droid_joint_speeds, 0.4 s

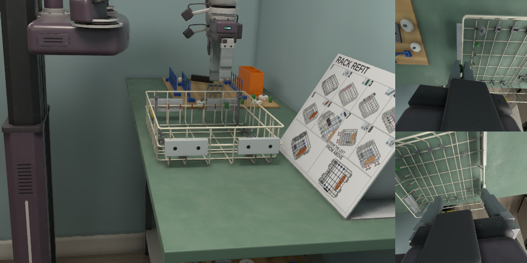R joints 20 13 29 111 0 27 -20, 363 -300 226, 0 0 -100, 0 -100 0, 94. L joints -30 43 13 98 -2 26 23, 414 -16 149, 1 1 -100, -16 -99 -1, 11. Torso joints 883. Base. Camera 70 -1498 459, 19 93 -31, 98 -18 4

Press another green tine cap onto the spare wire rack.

[-0.01, -0.01, 0.00, 0.01, 0.00, 0.00, 0.01, 0.00, -0.17, 0.38, -0.01, -0.37, 0.04, 0.01, -0.06, 1.00, 0.000, 0.000, 0.000, 0.000]
